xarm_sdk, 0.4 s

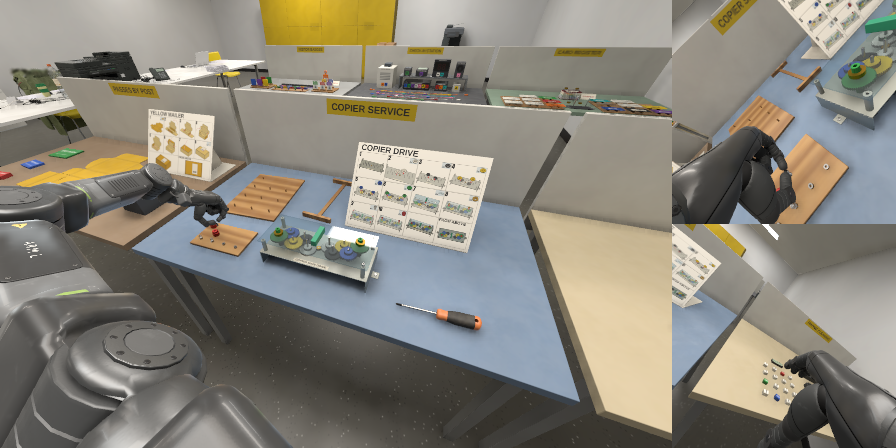R 404 -411 223, 42 2 -91, 91 5 42, 96, tips 15 -12 123, 21 106 124, 4 106 125, -13 107 122, -28 104 102. L 332 734 103, 0 0 -100, -100 -2 0, 0, tips 18 -34 106, 19 -53 108, 6 -45 64, -10 -43 57, -22 -41 52. Base. Head 37 38. Camera 76 53 598, 61 47 -64, 60 -80 -2
right.set_servo_cartesian([404.4, -410.6, 223.2, 155.0, 0.1, 92.8])
right.set_gripper_position(850)
right.move_thumb(15.0, -12.1, 123.1)
right.move_index(21.1, 105.7, 124.2)
right.move_middle(4.0, 106.3, 125.3)
right.move_ring(-12.5, 106.7, 121.6)
right.move_little(-28.2, 104.4, 102.2)
left.set_servo_cartesian([332.2, 733.7, 102.8, -180.0, 0.1, -88.9])
left.set_gripper_position(0)
left.move_thumb(18.0, -34.4, 106.5)
left.move_index(19.1, -53.2, 108.5)
left.move_middle(6.4, -44.6, 64.2)
left.move_ring(-10.0, -42.8, 57.1)
left.move_little(-21.8, -41.4, 51.8)
base.move(0.0, 0.0, 0.0)
head.move(37.0, 37.9)

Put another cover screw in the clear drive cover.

right.set_servo_cartesian([404.7, -410.6, 223.1, 155.1, 0.0, 92.8])
right.move_thumb(14.9, -12.0, 123.1)
right.move_ring(-12.6, 106.7, 121.6)
left.set_servo_cartesian([385.9, 673.4, 116.4, -180.2, 0.4, -88.9])
left.move_thumb(18.6, -38.3, 104.1)
left.move_index(19.9, -48.5, 105.9)
left.move_middle(6.3, -44.7, 64.1)
left.move_ring(-10.2, -42.1, 57.3)
left.move_little(-21.4, -41.4, 51.7)
base.move(0.1, 0.0, 0.0)
